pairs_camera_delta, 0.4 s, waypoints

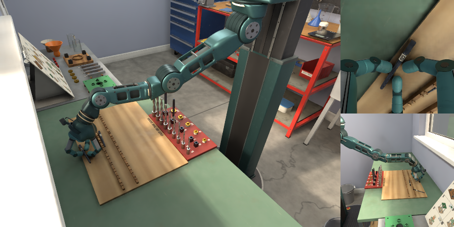R -329 156 864, -11 84 53, 79 -26 56, 21, tips 0 -19 137, 16 9 137, -17 10 137. Base. Camera 657, 1 -80 -60

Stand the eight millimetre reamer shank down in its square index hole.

position x=+0 y=+3 z=+2 rotation rx=+0.3 ry=-0.1 rz=+0.1 grip=-1 thumb thumb_x=+0 thumb_y=+0 thumb_z=+0 index index_x=+0 index_y=+0 index_z=+0 middle middle_x=+1 middle_y=+0 middle_z=+0 | base forward=+0 left=+0 turn_left=+0.0
